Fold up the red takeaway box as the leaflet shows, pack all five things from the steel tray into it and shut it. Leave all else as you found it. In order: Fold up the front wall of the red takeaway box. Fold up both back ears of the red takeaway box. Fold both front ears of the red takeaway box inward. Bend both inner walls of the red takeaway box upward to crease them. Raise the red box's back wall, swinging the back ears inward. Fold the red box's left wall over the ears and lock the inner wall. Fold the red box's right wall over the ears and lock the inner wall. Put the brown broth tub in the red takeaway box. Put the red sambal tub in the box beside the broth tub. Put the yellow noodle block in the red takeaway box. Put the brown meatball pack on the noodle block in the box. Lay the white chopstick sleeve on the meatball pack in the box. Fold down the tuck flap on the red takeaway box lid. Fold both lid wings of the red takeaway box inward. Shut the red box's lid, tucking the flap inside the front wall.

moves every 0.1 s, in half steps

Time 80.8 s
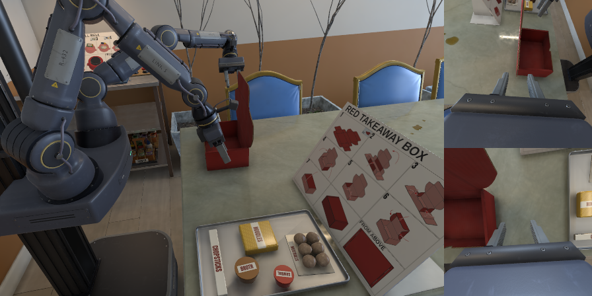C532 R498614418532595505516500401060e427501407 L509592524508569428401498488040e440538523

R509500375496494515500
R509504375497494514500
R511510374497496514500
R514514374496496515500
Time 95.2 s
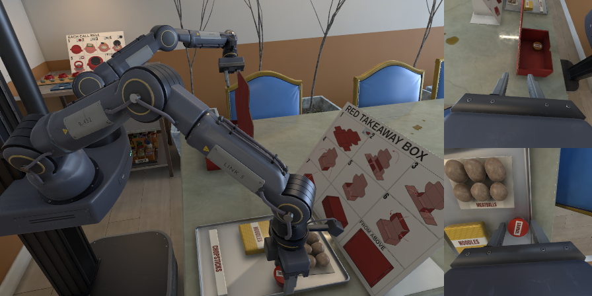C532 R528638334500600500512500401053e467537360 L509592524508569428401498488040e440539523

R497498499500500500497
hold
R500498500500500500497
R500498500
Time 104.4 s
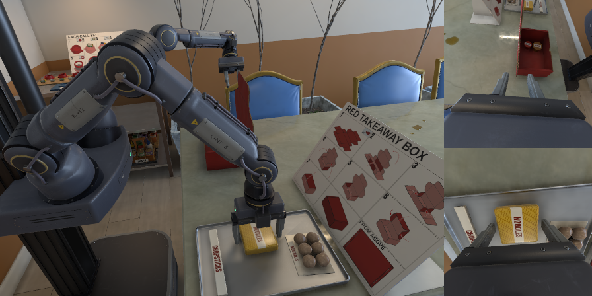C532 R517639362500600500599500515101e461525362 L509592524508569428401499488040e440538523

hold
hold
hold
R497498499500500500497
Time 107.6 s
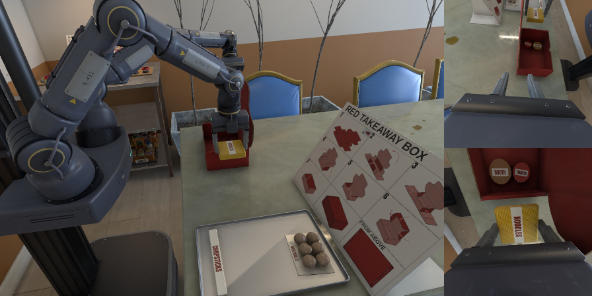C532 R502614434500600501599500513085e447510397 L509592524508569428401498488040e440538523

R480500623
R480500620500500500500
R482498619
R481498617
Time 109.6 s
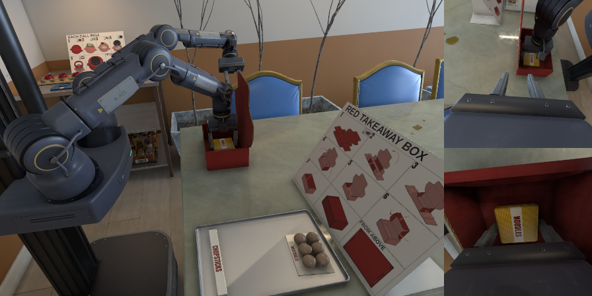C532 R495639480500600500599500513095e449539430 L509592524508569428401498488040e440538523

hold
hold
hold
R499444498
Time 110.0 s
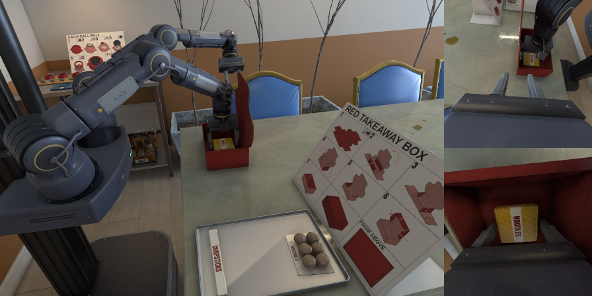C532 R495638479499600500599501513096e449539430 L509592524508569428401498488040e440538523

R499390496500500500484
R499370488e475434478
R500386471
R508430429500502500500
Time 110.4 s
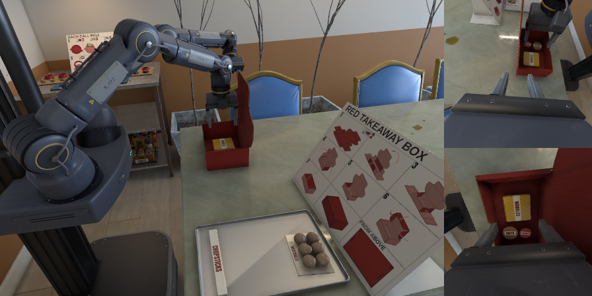C532 R495615477500600501599500513089e445525424 L509592524508569428401498488040e440538523

R515476391
R517498372
R516498368
R516498368
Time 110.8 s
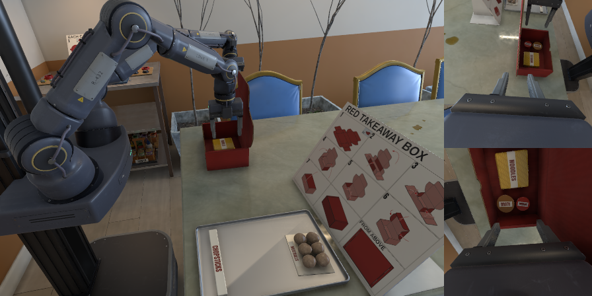C532 R500612448500600501599500512080e446514408 L509592524508569428401498488040e440538523

R515500373500502500500
R517502369
R518502371e503486437
R525502369
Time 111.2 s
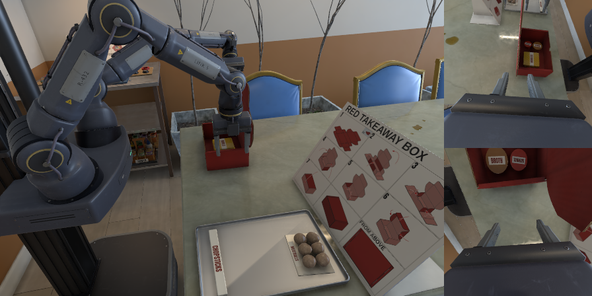C532 R504612420500600501599500511080e446509392 L509592524508569428401498488040e440538523

R532504376
R543510379
R552514382500502500500
R563518389
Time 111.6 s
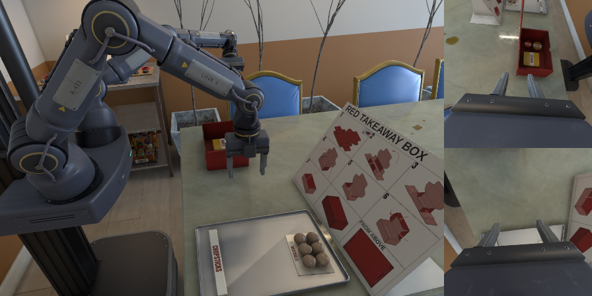C532 R512614397500600501599500510080e450511379 L509592524508569428401499488040e440538523

R570520394
R577522396
R579524400499502498500
R579524403
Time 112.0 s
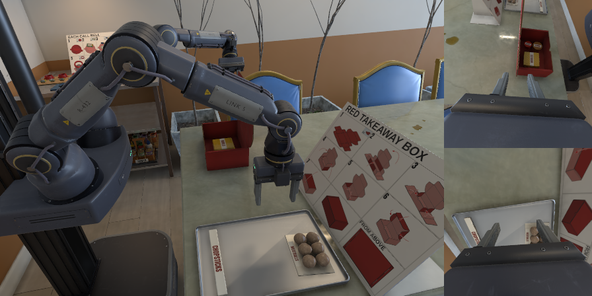C532 R531620372499600501600500509080e460523369 L509592524508569428401499488040e440538523

R575522405
R565520414
R556516430
R550512439
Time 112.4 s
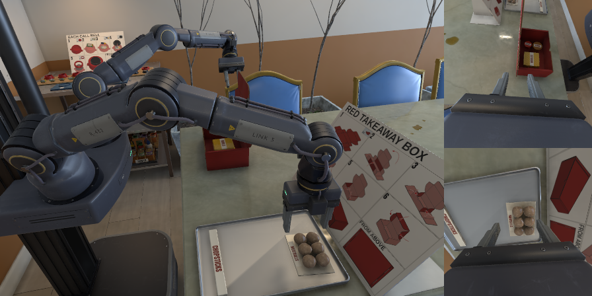C532 R545624354499600501600501509080e469542362 L509592524508569428401499488040e440538523

R531508460
hold
R500496500
L497498499
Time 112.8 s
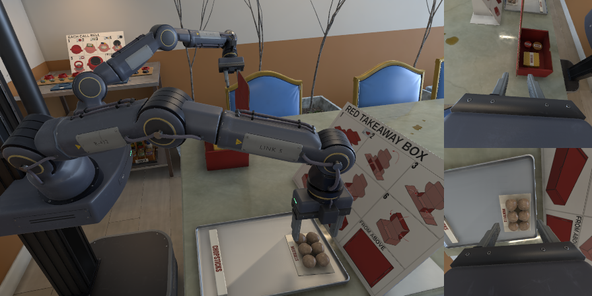C532 R548625351500600501600500509080e472550361 L509592524508569428401499488040e440538523

hold
hold
hold
hold
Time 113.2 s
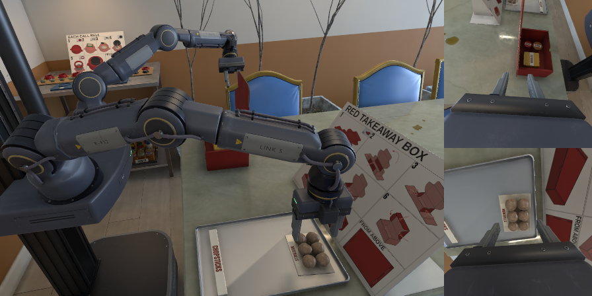C532 R548625351500600501600500509080e472550361 L509592524508569428401498488040e440538523

R497498502
R495498503
hold
hold
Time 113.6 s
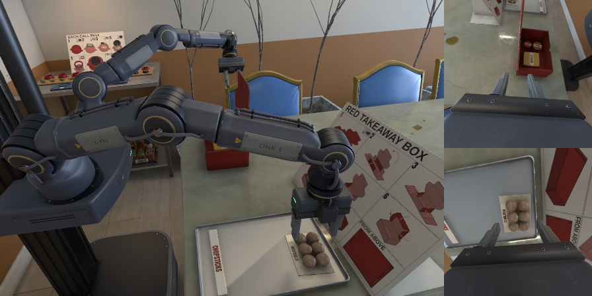C532 R548625351500600501600500509080e471550361 L509592524508569428401498488040e440538523

L497498499
hold
R497516499500502500497
R498552501500504500500
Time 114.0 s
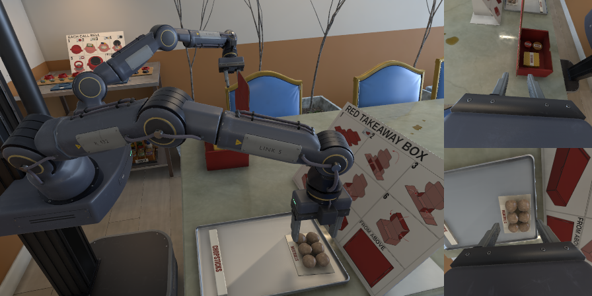C532 R548628352500600501600500508080e472550361 L509591524508569428401499488040e440538523

R497572502500504500500 L497500499
R496562501500504500500
R497538499500502500497
hold
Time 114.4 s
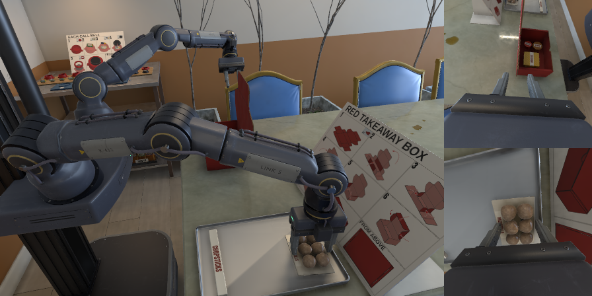C532 R548639352500600501600500506074e473558361 L509592524508569428401498488040e440538523

R496502501
R497498499500500500497
hold
R497498499500500500497
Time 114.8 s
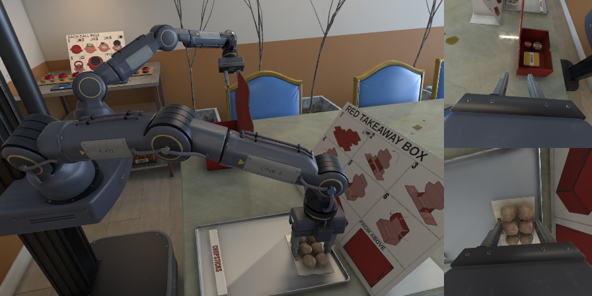C532 R548640352499600501600501506068e473559361 L509592524508569428401498488040e440538523

hold
R496498501499500498497
hold
R497498499500500500497
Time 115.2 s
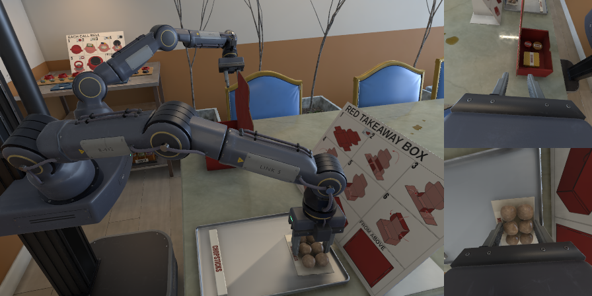C532 R548640352500600500600500506065e473558361 L509592524508569428401498488040e440538523

hold
R498498501500500500497
hold
hold
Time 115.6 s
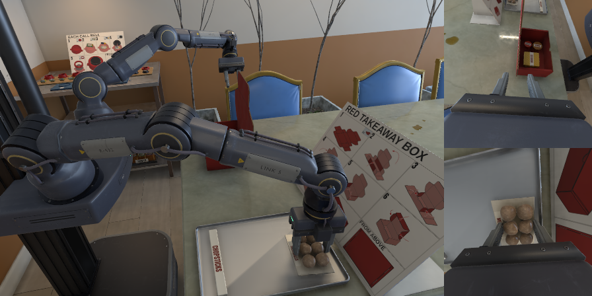C532 R548640352500600500600500506064e473558361 L509592524508569428401498488040e440538523

hold
R494442502
R490394510
R470400535
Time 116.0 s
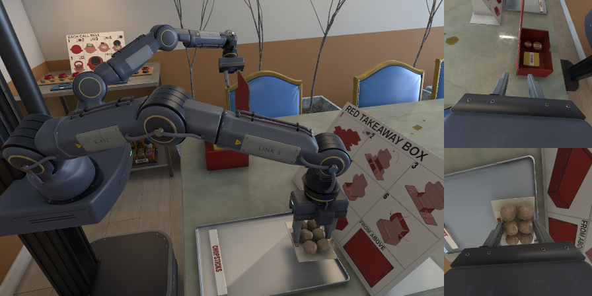C532 R547628353500600500600500506064e472550362 L509592524508569428401498488040e440538523

R446444559e468396527
R432466578500498500500e462400536
R424474591e458410538
R415478599e455418540
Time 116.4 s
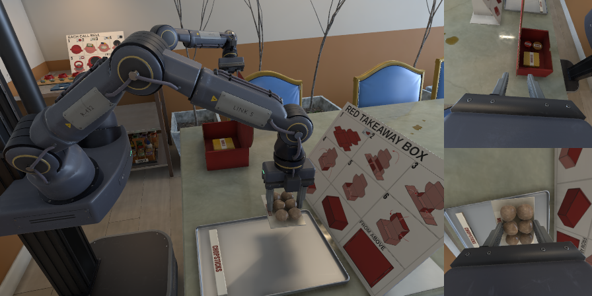C532 R532619372500600500600500507064e463527368 L509592524508569428401498488040e440538523

R414480600501498502500
R416482601
R421484600
R427484606500498500500
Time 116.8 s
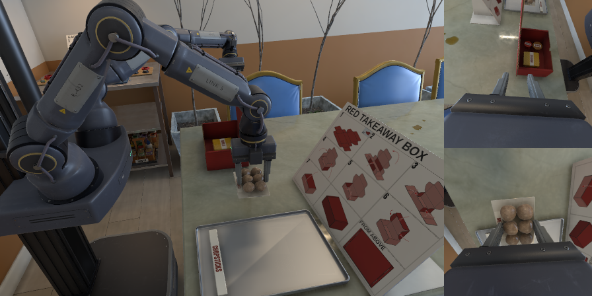C532 R516616391500600500600500508064e453513377 L509592524508569428401498488040e440538523

R434486613
R444490620501498502500
R455494623
R467496622500498500500e492510573
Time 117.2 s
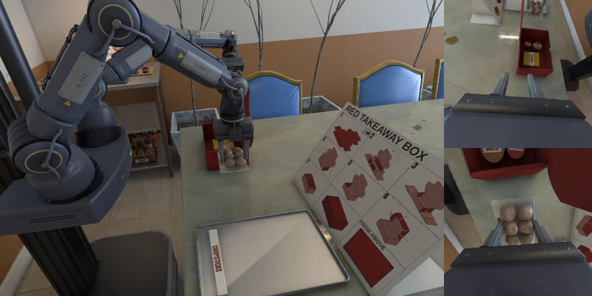C532 R503614421500600500600500509064e447509389 L509592524508569428401498488040e440538523

R475498626500498500500e495518578
R479498628501498502500e501526577
R482498629
R480500627502498499500
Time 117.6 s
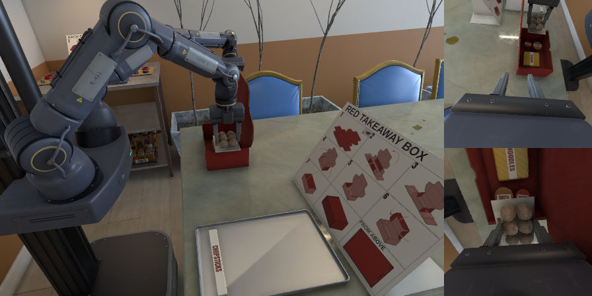C532 R499614449499600500599501511064e446513406 L509592524508569428401498488040e440538523

R480500630
R480498627500498500500
R480498627
R484500598502498499500
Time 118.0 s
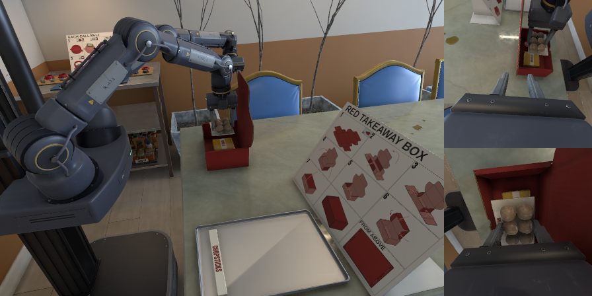C532 R495614477499600500599501512064e445524423 L509592525508569428401499488040e440538523

R492500544
hold
R499496496
hold
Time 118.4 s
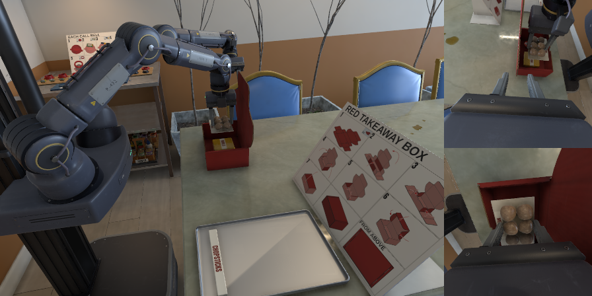C532 R495614480500600500599500512064e445527426 L509592524508569428401499488040e440538523

hold
hold
hold
R499498496
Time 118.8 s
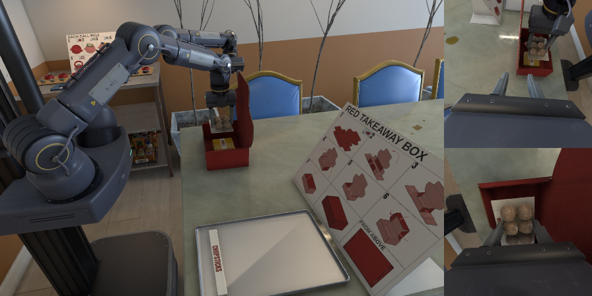C532 R495614480500600501599500512064e445527426 L509592524508569428401498488040e440538523

R501498494 L498496497
hold
hold
L498498497
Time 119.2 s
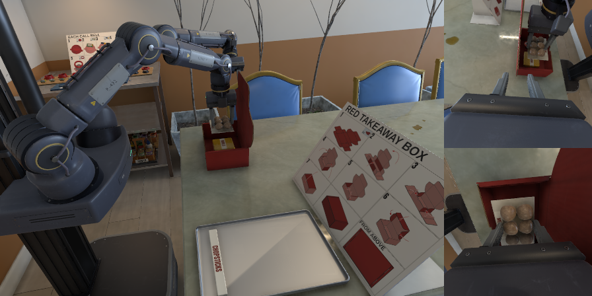C532 R495614480500600501599500512064e445527426 L509591524508569428401498488040e440538523

hold
R498506497
R498542497
R498580497
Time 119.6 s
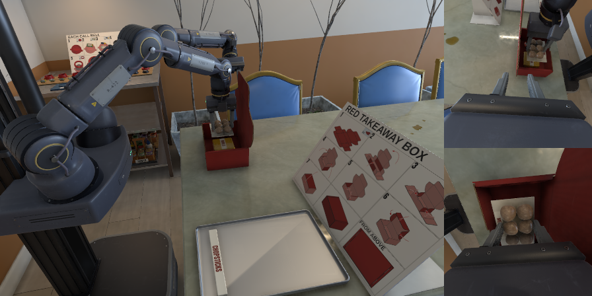C532 R495618480500600500599500512064e446529426 L509591524508569428401499488040e440538523

R497586499
R497574499500500500511 L498498497
R499542498
hold
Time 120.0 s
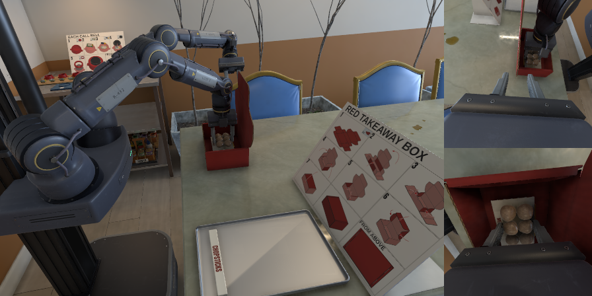C532 R495634480500600500599500512066e449537429 L509592524508569428401498488040e440538523

hold
hold
hold
hold
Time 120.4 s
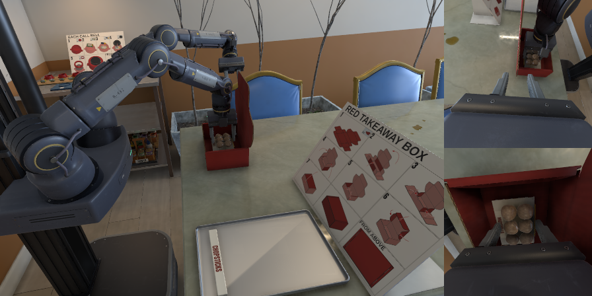C532 R495634480500600500599500512075e449537429 L509592524508569428401499488040e440538523

hold
R498444497e488474496
R498394494500500500463
R497388471
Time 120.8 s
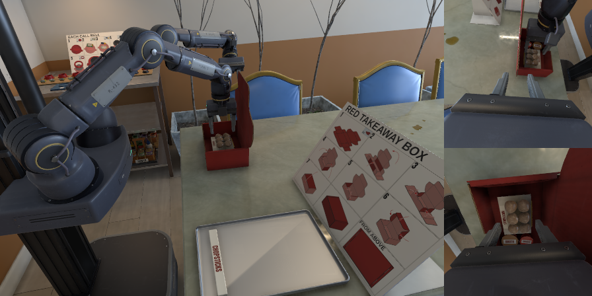C532 R495620479500600500599500512075e446531427 L509592524508569428401499488040e440538523

R497416439
R498452405
R494486381
R494500371
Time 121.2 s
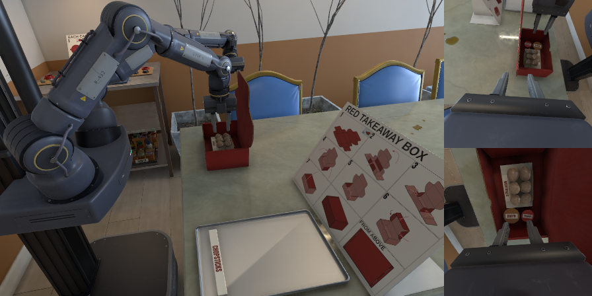C532 R494612457500600501599500512038e444515413 L509592524508569428401498488040e440538523

R496500370500498500500
R494500371e492462428
R494500371
R495500372
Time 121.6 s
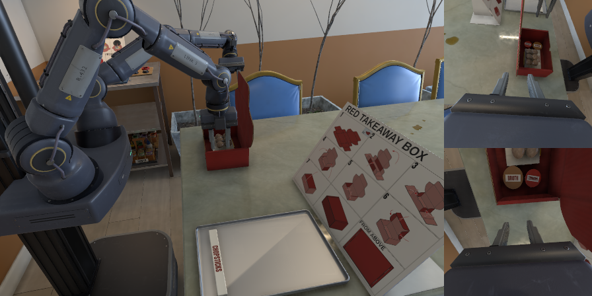C532 R494612429500600501599500513038e442506396 L509592524508569428401498488040e440538523

R495502372
R495504372500498500500
R495508372
R494514371
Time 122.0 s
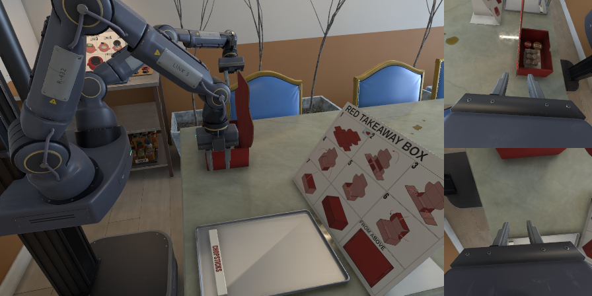C532 R493613405500600501599500514038e440502379 L509592524508569428401498488040e440538523

R495518372
R495520375e499504450
R495524375498498501500
R495526375
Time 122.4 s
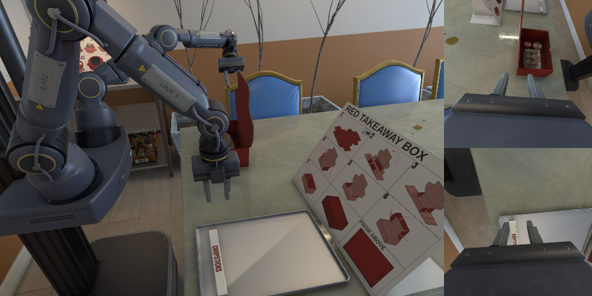C532 R492619374499600501599501515038e439502367 L509592524508569428401498488040e440538523

R495528375
R495528372499500498500
R496526384
R496516430
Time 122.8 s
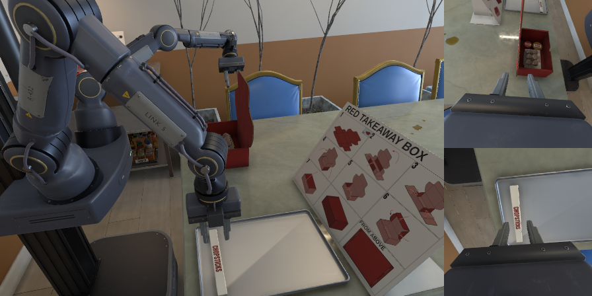C532 R491624351500600501599500515038e440506354 L509591524508569428401498488040e440538523

R499504477
hold
hold
hold
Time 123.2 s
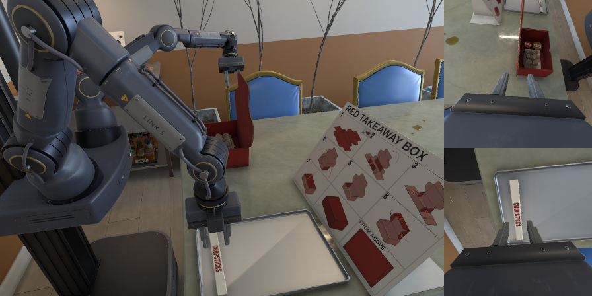C532 R491625348500600500599500515038e440507353 L509592524508569428401498488040e440538523

hold
hold
hold
R497500502
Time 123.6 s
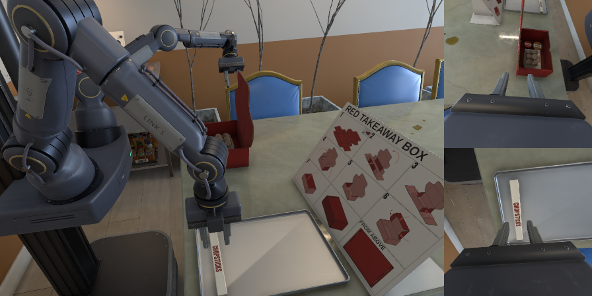C532 R491625348500600500599500515038e440507353 L509592524508569428401498488040e440538523

L498498501
hold
R498498501 L497500499
hold
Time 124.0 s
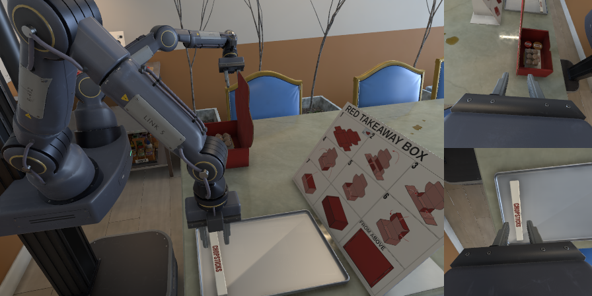C532 R491625348500600500599500515038e440507353 L509592524508569428401498488040e440539523

R498504501
R497534499
R497566499
R497572499
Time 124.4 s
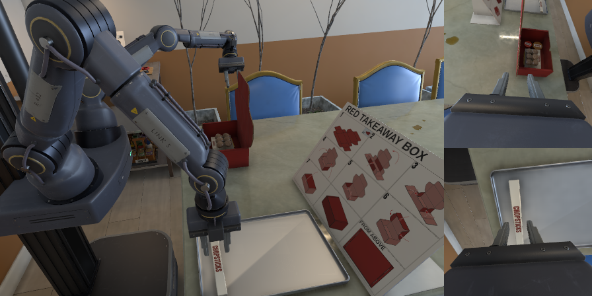C532 R491635348500600500599500515038e445510353 L509592524508569428401498488040e440539523

R497560499
R497532499
hold
R498498501
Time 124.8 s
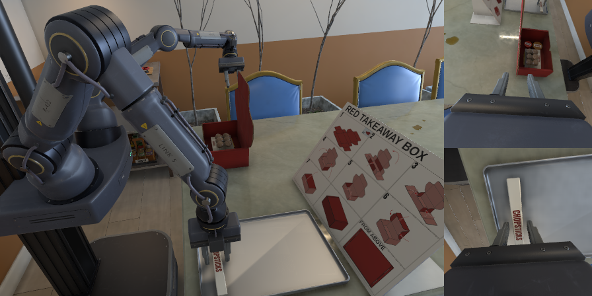C532 R491641348500600500599500515038e450515352 L509592524508569428401499488040e440539523

R498498501500500500497
hold
hold
hold
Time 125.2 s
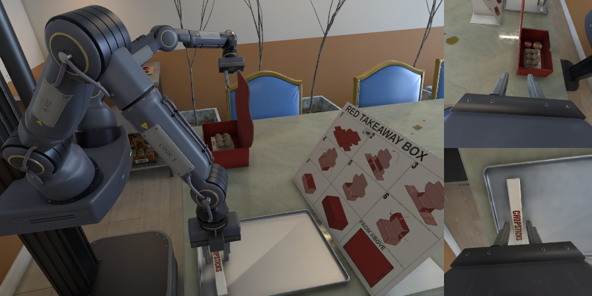C532 R491641348500600500599500515035e450515352 L509592524508569428401498488040e440539523

R497498499500500500497
hold
R499498498500500500497
hold
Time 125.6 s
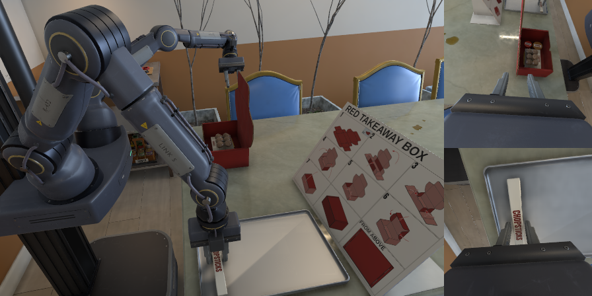C532 R491641348499600500599500515029e450515352 L509592524508569428401498488040e440539523

R498500501500500500497
R498500501
R497500499500500500497
R499498498
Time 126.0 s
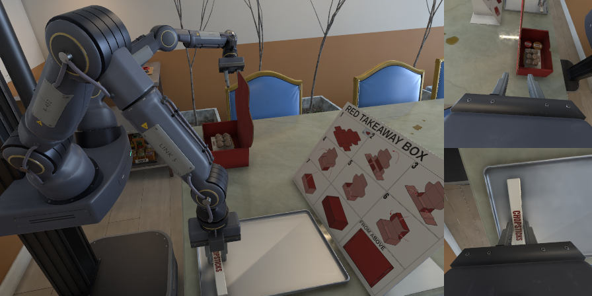C532 R491641348499600500599501515023e450515352 L509592524508569428401498488040e440539523

R499498498502500499497
hold
R498498501500500500497
R498500501
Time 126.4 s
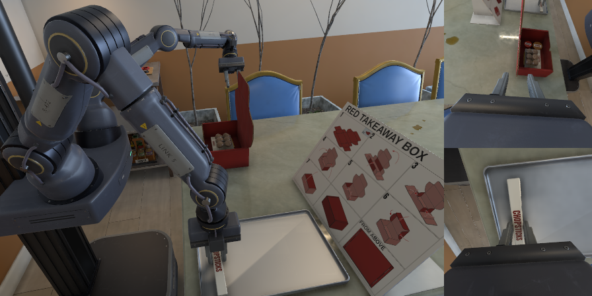C532 R491641348500600501599500515021e450515352 L509592524508569428401498488040e440539523

L497498499
hold
hold
R498444501e472466512
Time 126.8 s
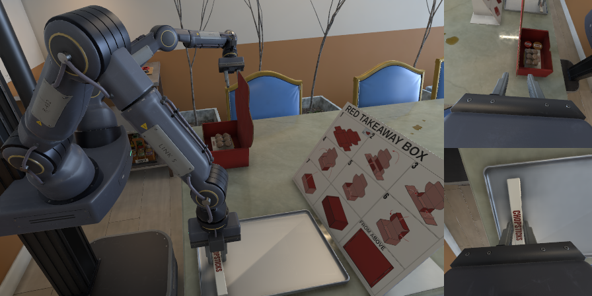C532 R490640348499600501599501515021e450515352 L509592524508569428401498488040e440539523

R500392510
R501398550
R502432591
R504458616
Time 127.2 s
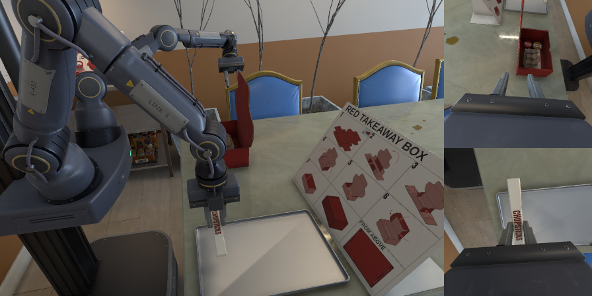C532 R491620362500600501599500515021e439504358 L509592524508569428401498488040e440539523

R503472624
R502480627500502500500
R502480627
R504482630
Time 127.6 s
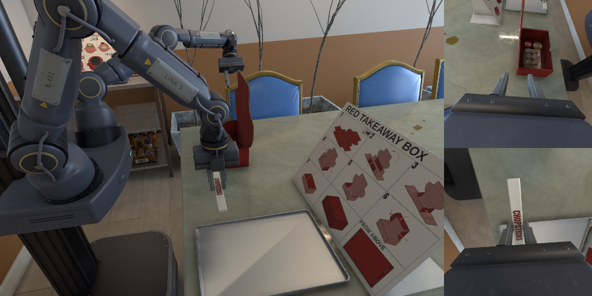C532 R492616390500600500599500514021e439502371 L509592524508569428401498488040e440539523

R503486631e511506573
R503490629e511512577
R504492630e513516576
R503496629502502499500e515522575
